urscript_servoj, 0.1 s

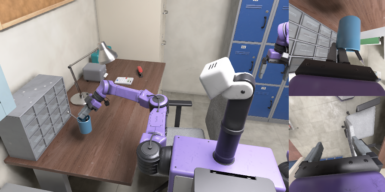R joints 152 20 39 56 93 139 145, 519 -246 1183, 0 0 -100, 0 100 0, 94. L joints 96 -4 -85 76 59 -76 91, 394 685 904, -48 59 -65, -77 -63 0, 10. Torso joints 610. Camera -494 156 1670, 82 16 -55, 20 -98 0
servoj([2.6588, 0.3506, 0.6779, 0.9831, 1.6193, 2.4311, 2.5317]) # right
rq_move(0) # right
servoj([1.6735, -0.0698, -1.4884, 1.3235, 1.0285, -1.3265, 1.5922]) # left
rq_move(227) # left
set_torso([0.610])

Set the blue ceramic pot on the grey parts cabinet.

servoj([2.6601, 0.3523, 0.6779, 0.9846, 1.6193, 2.4305, 2.5319]) # right
servoj([1.7982, -0.0916, -1.5622, 1.4077, 1.0195, -1.2092, 1.2698]) # left
rq_move(254) # left
